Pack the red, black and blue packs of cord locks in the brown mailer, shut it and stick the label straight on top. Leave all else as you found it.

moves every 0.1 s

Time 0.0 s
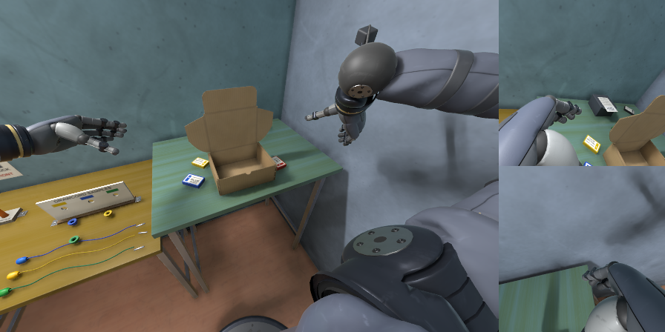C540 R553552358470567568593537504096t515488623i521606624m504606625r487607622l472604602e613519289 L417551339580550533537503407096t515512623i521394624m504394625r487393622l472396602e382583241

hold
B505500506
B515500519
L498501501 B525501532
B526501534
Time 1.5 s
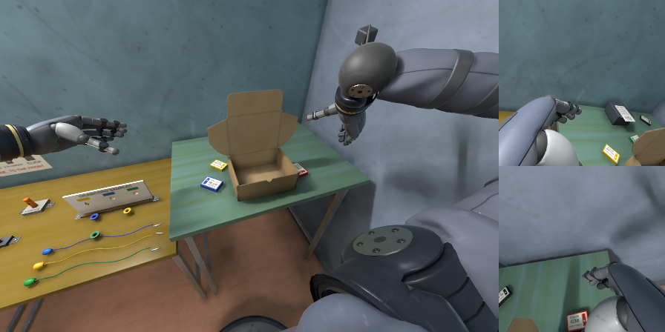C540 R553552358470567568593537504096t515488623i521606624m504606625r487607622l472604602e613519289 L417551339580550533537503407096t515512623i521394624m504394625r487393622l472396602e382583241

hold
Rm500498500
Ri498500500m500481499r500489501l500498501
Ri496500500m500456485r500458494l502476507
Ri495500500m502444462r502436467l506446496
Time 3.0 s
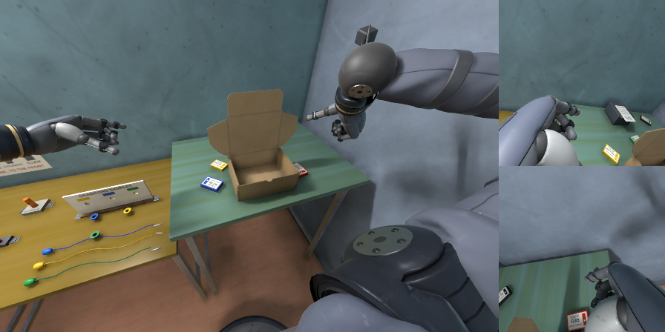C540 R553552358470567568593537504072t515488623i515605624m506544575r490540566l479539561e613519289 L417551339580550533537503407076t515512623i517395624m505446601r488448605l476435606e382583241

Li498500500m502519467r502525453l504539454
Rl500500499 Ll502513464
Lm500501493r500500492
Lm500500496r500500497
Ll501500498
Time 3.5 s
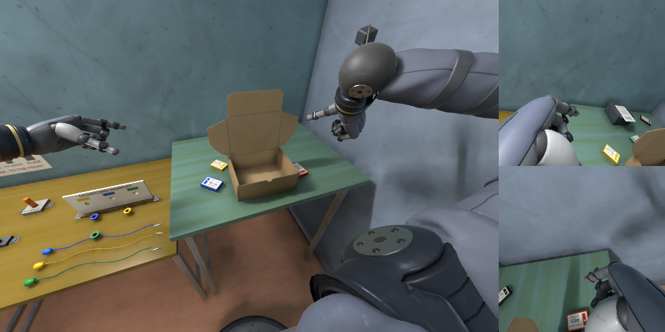C540 R553552358470567568593537504072t515488623i515605624m506544575r490540566l478539560e613519289 L417551339580550533537503407072t515512623i516395624m506456575r490460567l479461563e382583241

R497500501500501503500
R493501502500502507500e499498501 Ll500500498
R488502503500503511500e498495500 Ll500500498
R483503504501504515500e497495500
R478503505500506520500e497495501
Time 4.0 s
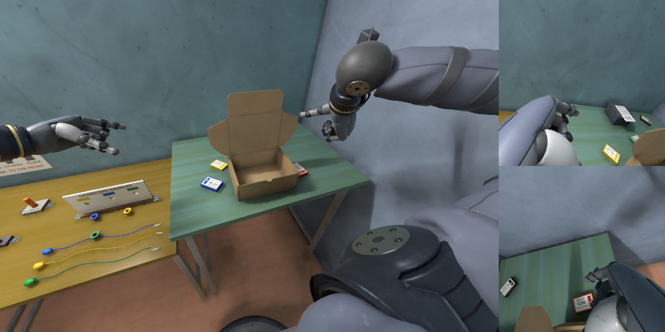C540 R546553359462560570584555499072t515488623i515605624m506544575r490540566l478539560e612518289 L417551339580550533537503407072t515512623i516395624m506456575r490460566l479461560e382583241

R474502506499508525500e496494502 Ll500500499
R471502506497510529500e495493503
R467500506496513533500e495493504
R463497506494516536500e493492505
R461495506491518539500e492492505
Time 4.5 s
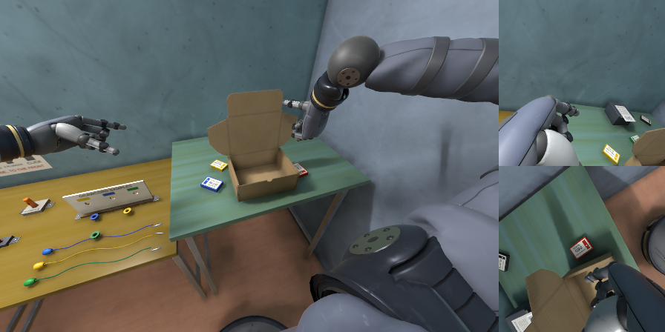C540 R528552363451539578536591478072t515488623i515605624m506544575r490540566l478539560e609513292 L417551339580550533537503407072t515512623i516395624m506456575r490460566l478461560e382583241

R459492506488520542500e493492505
R459488507485521544500e492492506
R459484508482523546500e491492507
R459480509479524547500e491493509
R461476511477524547500e490494510
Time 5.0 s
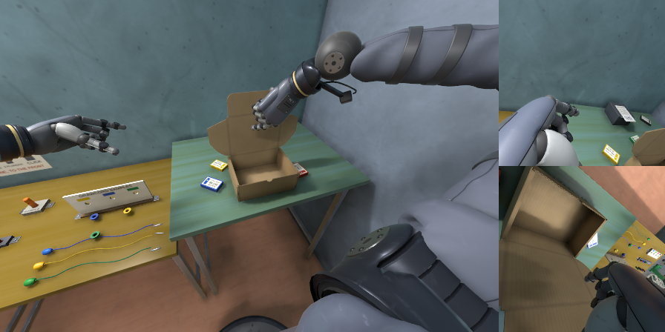C540 R507543368461528588446570454072t515488623i515605624m506544575r490540566l478539560e603508295 L417551339580550533537503407072t515512623i516395624m506456575r490460566l478461560e382584241

R464473514475523548500e490495510
R467470516473522548500
R471467517472520547500
R476466519473518546500
R481466521474516545500
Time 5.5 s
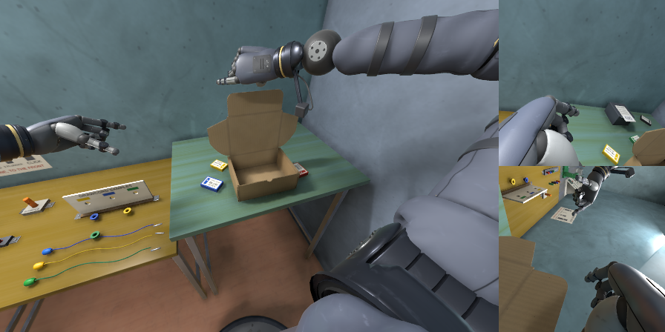C540 R491527377465542584406479472072t515488623i515605624m506544575r490540566l478539560e596503300 L417551339580550533537503407072t515512623i516395624m506456575r490460566l478461560e382583241

R486467522476515543500
R491469522478513540500e490497510
R495472522480510537500e490497509
R498474520483508534500e491499508
R501478518486507530500e492499507
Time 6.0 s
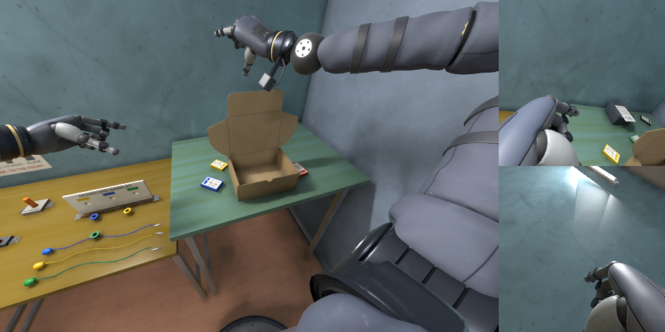C540 R487512389451544575442419509072t515488623i515605624m506544575r490540566l478539560e591502306 L417551339580550533537503407072t515512623i516395624m506456575r490460566l478461560e382583241

R503482516489507525500e493499506
R504486512492505520500e494499505
R504490509494503515500e496499504
R502494506496502510500
R501497503498502505500
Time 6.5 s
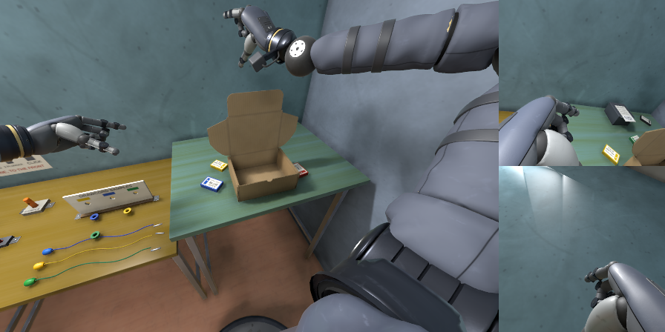C540 R488506394444538573469408524072t515488623i515605624m506544575r490540566l478539560e588501308 L417551339580550533537503407072t515512623i516395624m506456575r490460566l478461560e382583241

hold
hold
hold
hold
R506502504499501499500t500507502i500488502
R514505509497503498500t500512501i500483501
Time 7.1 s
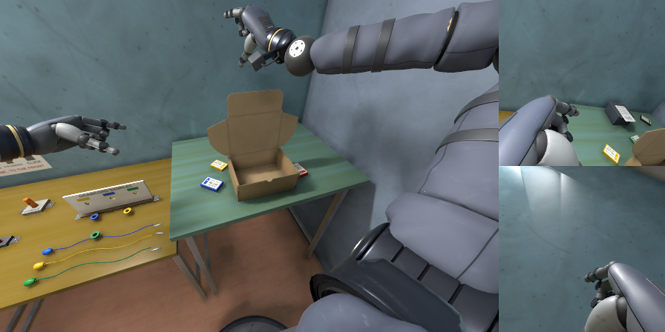C540 R489506395445538574469408525070t515489623i515603624m506544575r490540566l478539560e588501308 L417551339580550533537503407072t515512623i516395624m506456575r490460566l478461560e382584241

R525509515494505497500t500511501i500485501
R534512520492507496500t500511500i500496500e506497489
R540515523492508497500t500504500i500498500e507498490
R542518523493508498500t500504500i500493500m500500498l501500499e508502493
R543520523494508499500t500503500i500497500m500500499l501500500e510507496
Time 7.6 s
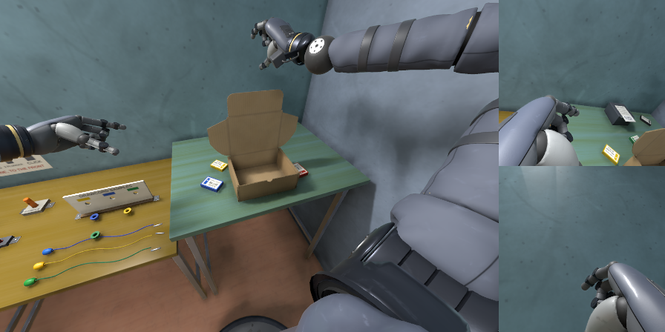C540 R508514405456550574469414540048t515503625i515587625m506544574r490540566l479539560e592502304 L417551339580550533537503407072t515512623i516395624m506456575r490460566l478461560e382583241

R543521522495508500500t500504500i500498500e512511498
R542522521497507501500t500509500i500494500m500499499r500500499l500501499e514516501
R541524520497507502500t499500500i500499500m500500501r500500501l500501500e516521503
R541526520498507504500t499500500i500502500e517526504
R541528519498507505500t500498500m500500501r500500501l500500501e517530505
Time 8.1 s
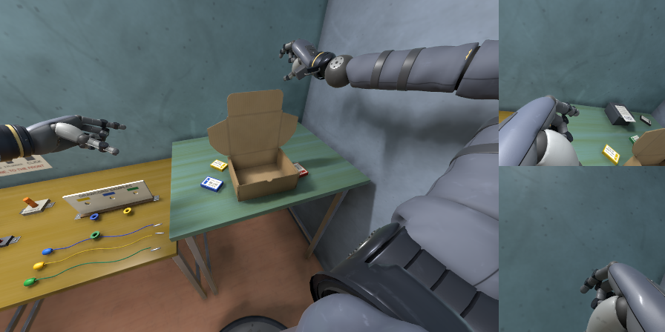C540 R531527417464554576478416549041t515507625i515584626m506544574r490540566l479540559e601512305 L417551339580550533537503407072t515512623i516395624m506456575r490460566l478461560e382583241

R540529519498507507500e518535505
R538531518498507508500e516538506
R536533518498507509500e514539505
R535535519497507510500e510539507
R532537519495507511500e506536508
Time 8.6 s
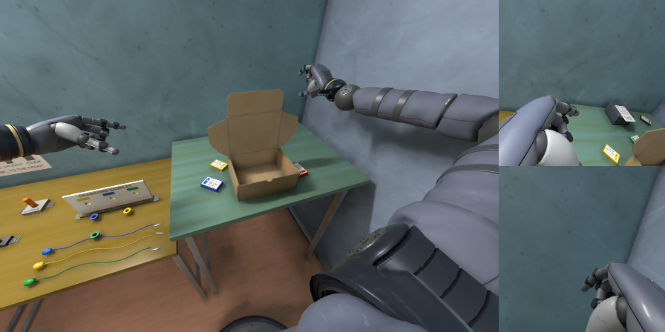C540 R552544427465552578498416555042t515507625i515586625m506544574r490540566l479539560e609533308 L417551339580550533537503407072t515512623i516395624m506456575r490460566l478461560e382583241

R528539518494507512500e503534508
R522538518492507513500e499528509
R516536517491506513500
R511529513491505510500
R508521510492504507500e497535504
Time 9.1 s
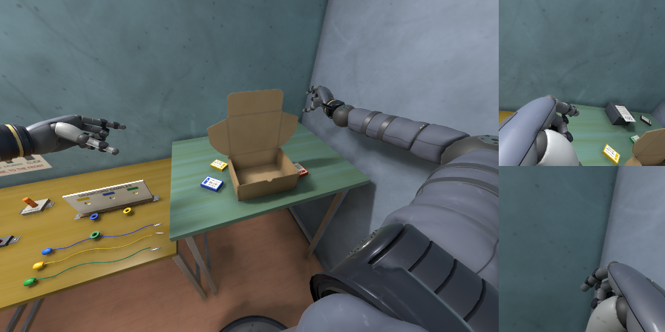C540 R563564436462555574522428565042t515507625i515586625m506544574r490540566l479539560e608549312 L417551339580550533537503407072t515512623i516395624m506456575r490460566l478461560e382583241

R504517508493503506500
R501518509492502507500
R497520512489503508500
R496524513486503509500
R494524513484503509500
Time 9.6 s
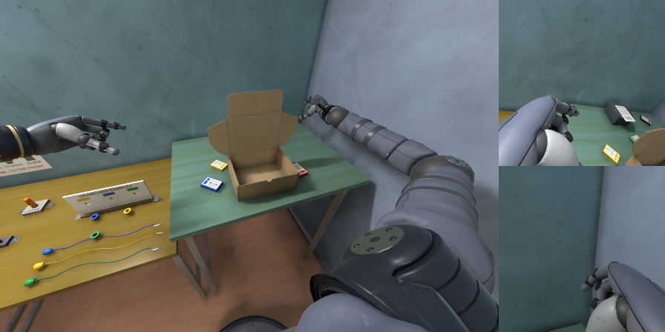C540 R563575442457562565536445576042t515507625i515586625m506544574r490540566l479539560e604564317 L417552339580550533537503407072t515512623i516395624m506456575r490460566l478461560e382584241

R493522512484502508500
R491520512484502507500
R490519512483502507500
R488518511483501507500
R487517511483501507500
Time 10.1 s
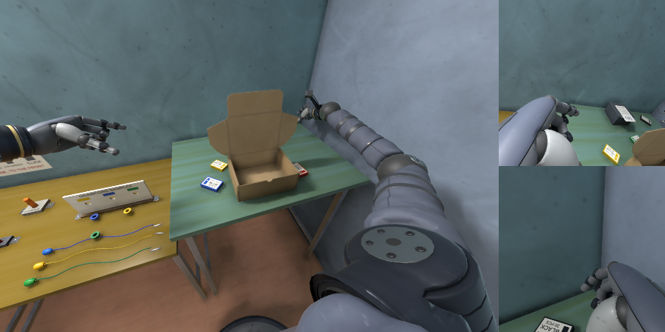C540 R558587447449573545544477587042t515507625i515586625m506544574r490540566l479539560e592570327 L417552339580550533537503407072t515512623i516395624m506456575r490460566l478461560e382584241

R487515511484501506500
R488512509486500505500
R492509506490500503500
R495505503494501502500
R498502501
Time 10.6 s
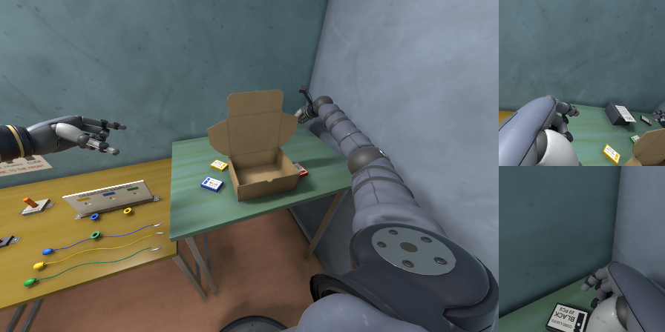C540 R552593451442576529546501589042t515507625i515586625m506544574r490540566l479539560e578570336 L417552339580550533537503407072t515512623i516395624m506456575r490460566l478461560e382584241

hold
hold
hold
hold
Re497505501
Re494509501
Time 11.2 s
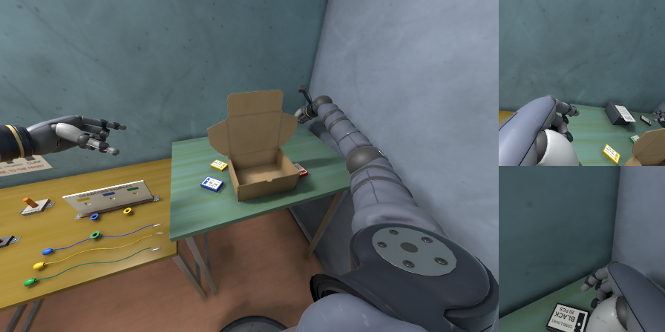C540 R552593451442576529546501589042t515507625i515586625m506544574r490540566l479539560e577570336 L417551339580550533537503407072t515512623i516395624m506456575r490460566l478461560e382584241

Re492510502
Re491510502
Re491509502
Re491508502
hold
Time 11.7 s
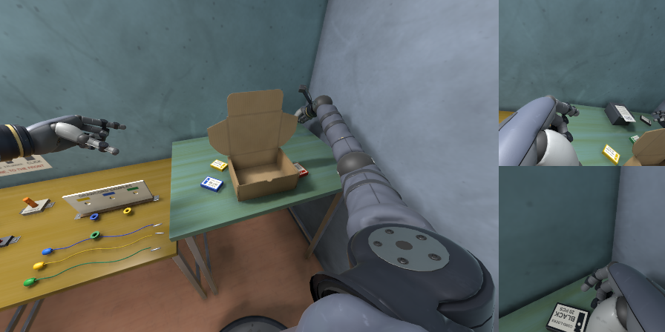C540 R552593451442576529546501589042t515507625i515586625m506544574r490540566l479539560e572575337 L417551339580550533537503407072t515512623i516395624m506456575r490460566l478461560e382583241

hold
hold
R500500500
R498503501
R496507502
R493513503500499500500
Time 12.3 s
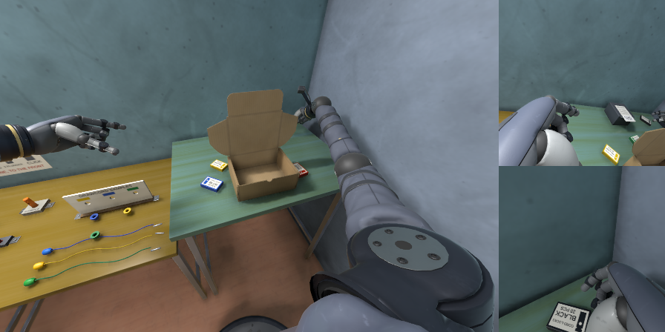C540 R551595452442576529546501589042t515507625i515586625m506544574r490540566l479539560e571576337 L417551339580550533537503407072t515512623i516395624m506456575r490460566l478461560e382583241

R491517504
R491518504
R493516503
R495513502
R497511501
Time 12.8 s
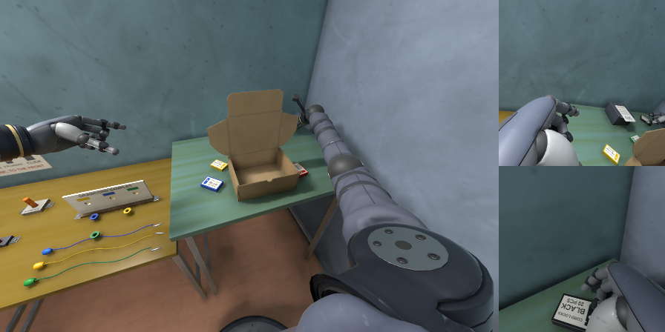C540 R547604453442576528545501589042t515507625i515586625m506544574r490540566l479539560e567578338 L417551339580550533537503407072t515512623i516395624m506456575r490460566l478461560e382583241

R499508501
R499505501
R499502500
hold
hold
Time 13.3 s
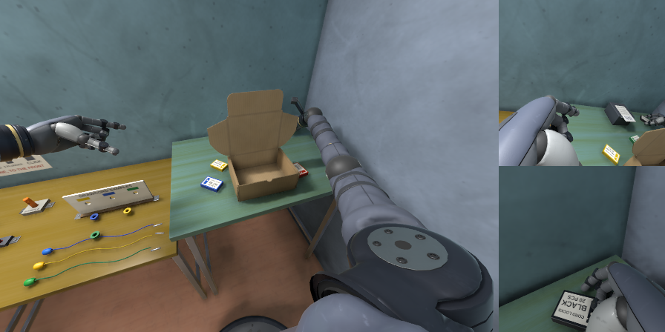C540 R546606454442576528545501589043t515507625i516587625m506544574r490540566l479539560e566579338 L417551339580550533537503407072t515512623i516395624m506456575r490460566l478461560e382583241

Rt500503500i500496500
Rt500504500i500495500
hold
Rt500504500i500495500
Ri500495500
Ri499495500
Rt499503500i499495500
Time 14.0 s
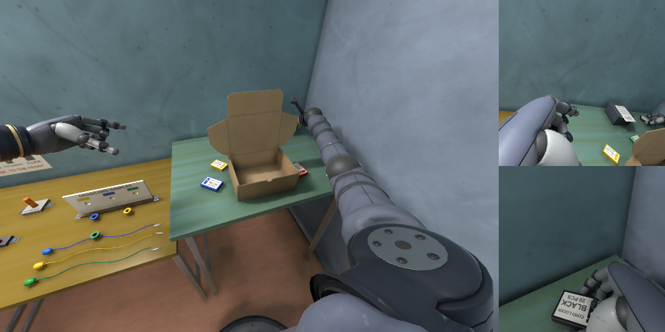C540 R546606454442576529545501589033t515513625i515578626m506544574r490540566l479539560e566579338 L417551339580550533537503407072t515512623i516395624m506456575r490460566l478461560e382583241

Rt499503500i499495500
Rt500504500i500495500
Rt500504500i500495500
Rt500504500i500494500
Rt500501500i500498500
Rt500505499i500494499m500500499r500500499l500500499
Rt501509498i501490498m500500497r500500497l500500497
Rt501512498i501488497l501500497
R500498500m500500497r500500497
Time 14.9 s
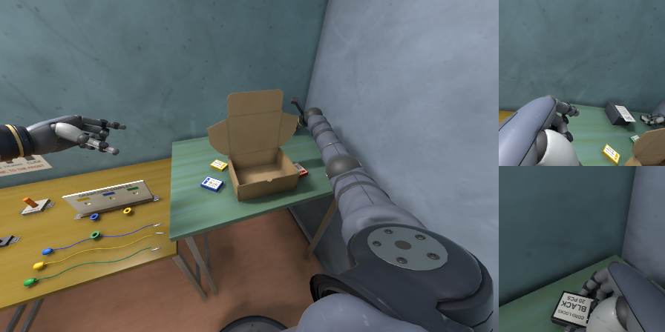C540 R547606454442576529545501589026t515517624i516574625m506544572r490540564l478540557e566579338 L417551339580550533537503407072t515512623i516395624m506456575r490460566l478461560e382583241

R500493499t501512499i501488498m500500497r500500497l501501498
R500483496500498500500m500500497l501500498
R500474491501496500500m500500497r500500497l500500498
R502467483502494500500m500500497r500500497l500500498
R504463475502491500500t500510498i501490498m500500497l500500498
